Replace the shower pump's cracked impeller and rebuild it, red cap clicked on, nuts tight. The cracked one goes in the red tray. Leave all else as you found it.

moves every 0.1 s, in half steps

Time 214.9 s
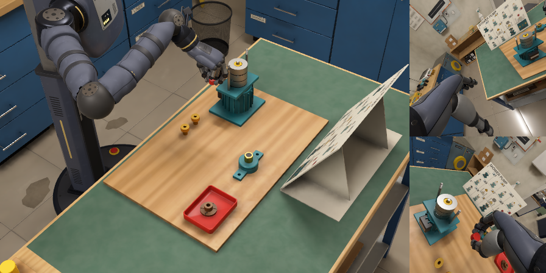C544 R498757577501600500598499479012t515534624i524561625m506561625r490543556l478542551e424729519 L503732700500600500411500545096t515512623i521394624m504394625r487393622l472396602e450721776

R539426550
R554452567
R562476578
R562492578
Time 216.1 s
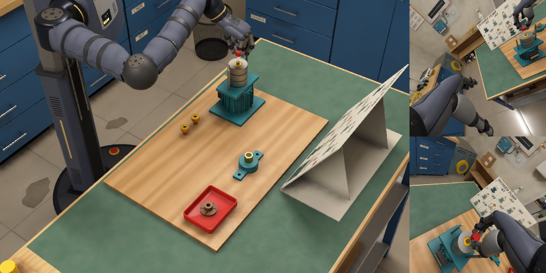C544 R518754602500600500598500479012t515534624i524561625m506561625r490543556l478542551e451724541 L503732700500600500411500545096t515512623i521394624m504394625r487393622l472396602e450721776

R498516501
R496532500
R496532500
R497522499
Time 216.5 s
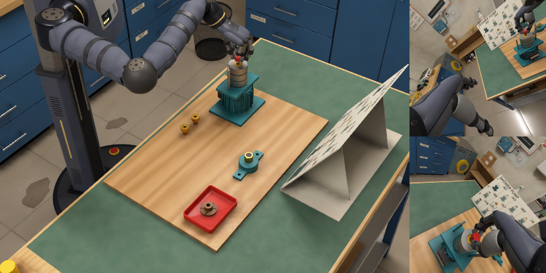C544 R517759602500600500598500479012t515534624i524561625m506561625r490543556l478542551e450727541 L503732700500600500411500545096t515512623i521394624m504394625r487393622l472396602e450721776

R500516500
R500512500
hold
R500502500
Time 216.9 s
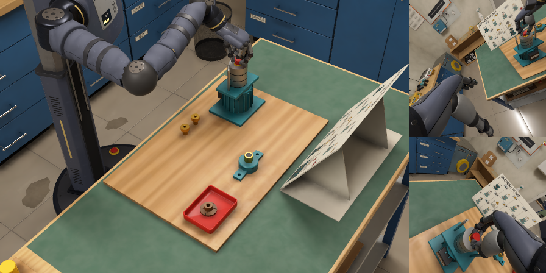C544 R517761602500600500598500479012t515534624i524561625m506561625r490543556l478542551e450729540 L503732700500600500411500545096t515512623i521394624m504394625r487393622l472396602e450721776

hold
hold
R500504500
R500508500
R500510500
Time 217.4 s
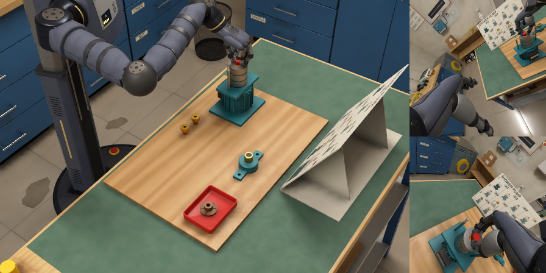C544 R517762602500600500598500479012t515534624i524561625m506561625r490543556l478542551e450729540 L503732700500600500411500545096t515512623i521394624m504394625r487393622l472396602e450721776

R500512500
R500516500
R500518500
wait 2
R500508500
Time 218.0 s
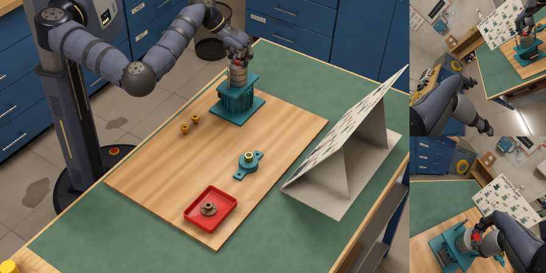C544 R517763602501600500598499479012t515534624i524561625m506561625r490543556l478542551e450730540 L503732700500600500411500545096t515512623i521394624m504394625r487393622l472396602e450721776

R500500500
R500496500
R500494500
hold
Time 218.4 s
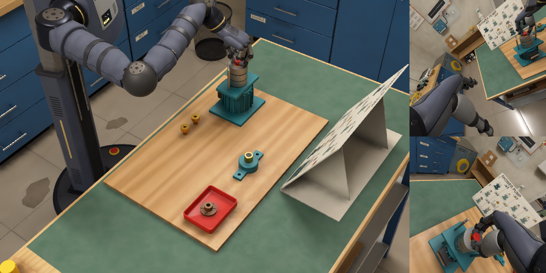C544 R517762602500600500598500479012t515534624i524561625m506561625r490543556l478542551e450730540 L503732700500600500411500545096t515512623i521394624m504394625r487393622l472396602e450721776

R500494500
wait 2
Rt501511496i499494498m500494497
R500490500t500501500i500500501m500499500
R498486501t500499500i500502500m500502500
R498478501t500498500i500503500m500503500
